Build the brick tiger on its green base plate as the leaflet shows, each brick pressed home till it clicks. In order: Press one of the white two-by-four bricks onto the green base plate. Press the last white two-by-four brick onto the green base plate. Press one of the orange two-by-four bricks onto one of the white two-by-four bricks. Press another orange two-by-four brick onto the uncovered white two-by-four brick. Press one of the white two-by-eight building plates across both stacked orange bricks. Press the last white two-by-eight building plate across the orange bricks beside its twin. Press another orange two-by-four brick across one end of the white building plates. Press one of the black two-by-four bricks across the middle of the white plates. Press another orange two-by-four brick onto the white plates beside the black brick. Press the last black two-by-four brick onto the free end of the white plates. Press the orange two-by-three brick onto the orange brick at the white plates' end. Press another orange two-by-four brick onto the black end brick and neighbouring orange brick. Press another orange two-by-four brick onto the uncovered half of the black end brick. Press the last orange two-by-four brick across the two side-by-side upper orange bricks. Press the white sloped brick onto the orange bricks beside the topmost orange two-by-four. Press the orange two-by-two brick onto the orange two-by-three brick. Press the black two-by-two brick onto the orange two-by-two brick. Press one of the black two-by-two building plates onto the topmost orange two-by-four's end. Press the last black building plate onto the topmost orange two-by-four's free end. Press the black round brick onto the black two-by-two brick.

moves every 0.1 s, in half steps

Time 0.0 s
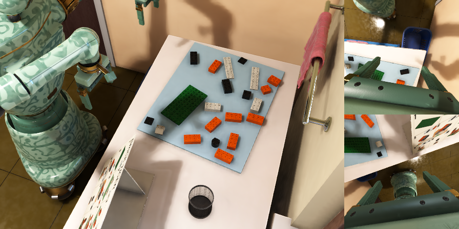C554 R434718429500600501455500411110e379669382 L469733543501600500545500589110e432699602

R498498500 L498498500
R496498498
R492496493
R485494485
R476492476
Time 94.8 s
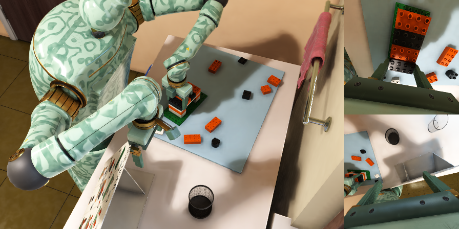C554 R477705373500600501463501407110e417671339 L497776462501600500578499438062e531696520

hold
L498502502
hold
L498506502
L500508500
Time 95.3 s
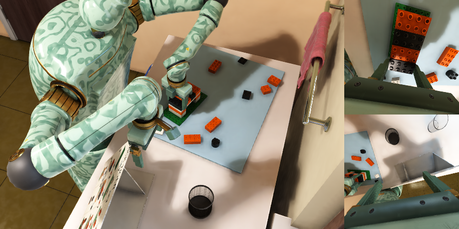C554 R477705373500600501463501407110e417671339 L497777462501600500578499438062e531697520

L500514500500500500500
L500520500
L500526500
L500528500
hold
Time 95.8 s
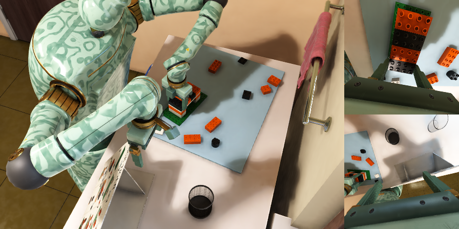C554 R476705373500600501463501407110e417671339 L497777462501600499578499438063e531697520

hold
hold
hold
L500514500
L500502500500500500510
L500500500500500500509
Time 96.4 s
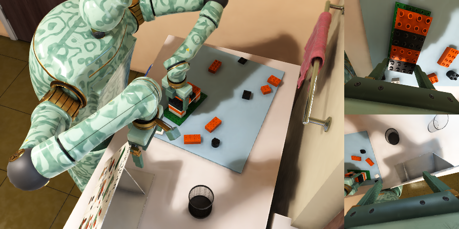C554 R477705373500600501463501407110e417671339 L497778462501600499578499438073e531697520

hold
hold
L500492500
L504472502
L516450505
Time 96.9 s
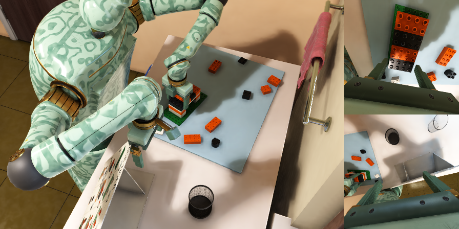C554 R477705373500600501463501407110e417671339 L498774462501600499578499438071e531695521

L547446518502502498500
L578456528504502496500
L596474535506500496500
L603488540506500496488
L607498540506502494500
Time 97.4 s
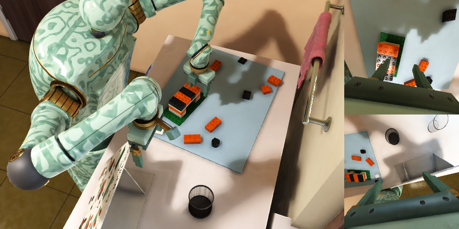C554 R477705373500600501463501407110e417671339 L520765471503600503577500437059e528691537

L607506540506502494500
L607510540506500494500
L607512540504500494500
L607514540504502494500
L607516540507502492500
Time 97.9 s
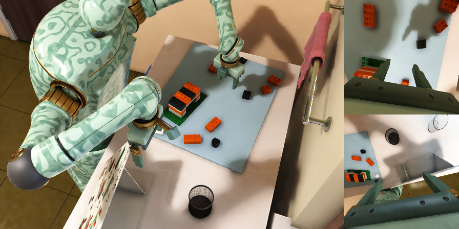C554 R477705373500600501463501407110e416671339 L549768482507599508577500436059e527696545

L605518540507502492500
L605518538504502494500
L607520538504500494500
L607522538507500492500
L605524538507502492500
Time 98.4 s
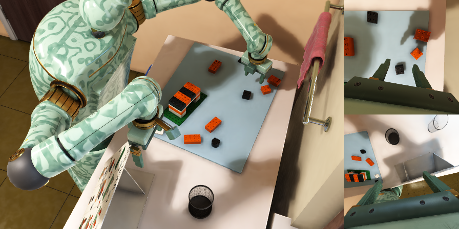C554 R477705373500600501463501407110e417671339 L578773493511599513576501435059e528703542

L604526536505502492500
L598528534505502492500
L586530531504502494500
L561530521504500494500
L535528511
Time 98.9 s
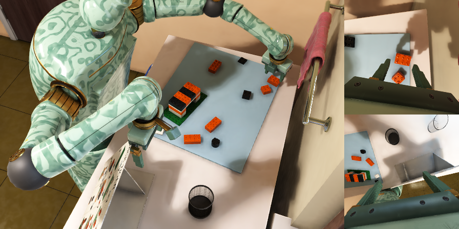C554 R477705373500600501463501407110e417671339 L599781501514598517576501435059e531712530

L516516503
hold
hold
L500500500
hold
hold
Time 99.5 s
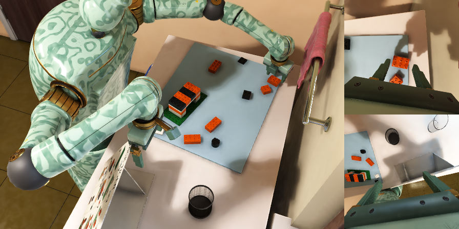C554 R477705373500600501463501407110e417671339 L601782501515597517576500435059e531714528

L498512500
L498526502
L498526502
L498518502
L498514500e502502496
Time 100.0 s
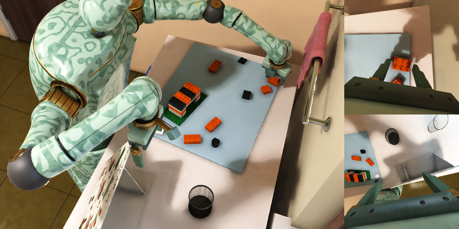C554 R477705373500600501463501407110e417671339 L600788502515597517576500435059e531716527

L500512500
L500506500
hold
hold
L498500500500500500460
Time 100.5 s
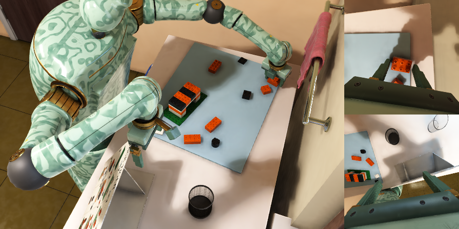C554 R477705373500600501463501407110e417671339 L600789502515597517576500435059e531716526

L500500500500500500460
L500498500500500500460
L498498502500500500490
L496494502500500500490
L490476499500496500490
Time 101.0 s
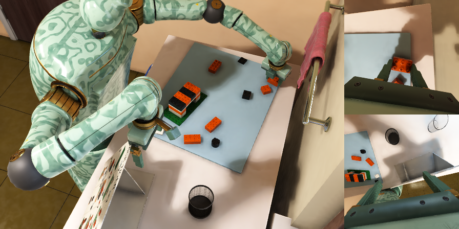C554 R477705373500600501463501407110e417671339 L600789502515597517576500435046e531716527

L478458494500488500500
L458452493500478500500
L439458489500468500500
L429466488500464502500
L427472486500462502500e494462526
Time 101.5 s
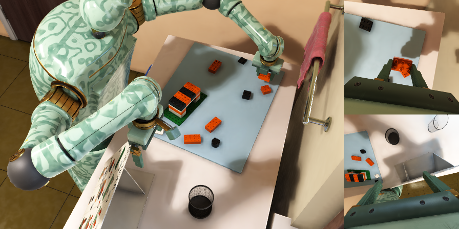C554 R477705373500600501463501407110e417671339 L586778499511597520590499456046e530707536

L427476486500462502500e495462518
L427478486500462502500
L427480488500460502500
L427482486500460502500
L427482484500462502500
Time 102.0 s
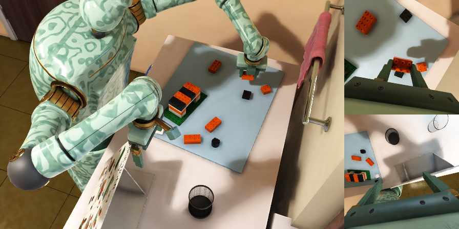C554 R477705373500600501463501407110e417671339 L567773495503598522600499490046e529699541

L427482486500462502500
L427484486500462502500
L427484484500462502500
L427484484502462502500
L427486484500462502500
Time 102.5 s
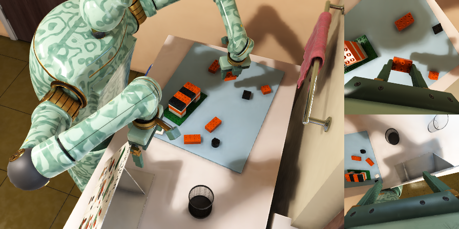C554 R477705373500600501463501407110e417671339 L548769491495598522597499525046e527692543

L427488484500460500500
L427488484500460500500
L427488482500462502500
L427488482500462502500
L427490482500462502500e496484500
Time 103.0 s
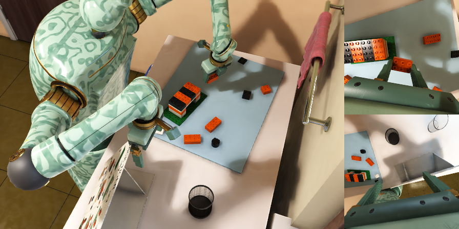C554 R477705373500600501463501407110e417671339 L528766486488598518582499557046e525685542

L429492484500464502500e498494500
L435496485500466500500
L443500488500468500500
L457508491500476502500
L472514494500486502500
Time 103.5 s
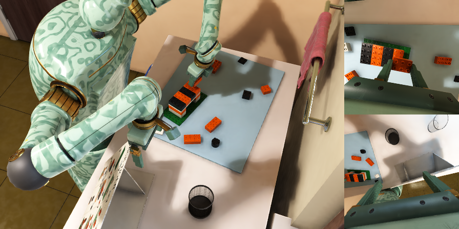C554 R477705373500600501463501407110e417671339 L514767483483598514563500577046e525683541

L486510497
hold
hold
hold
L500512500
L500522500500498498500
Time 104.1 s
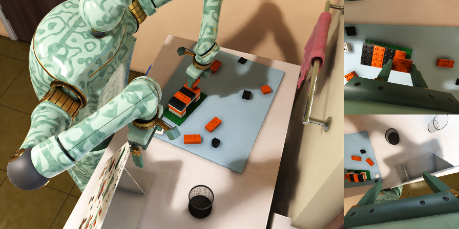C554 R477705373500600501463501407110e417671339 L513768482483597514563500578046e526684540

L502518502
L500508502
L498502500
L498500498
L500500498
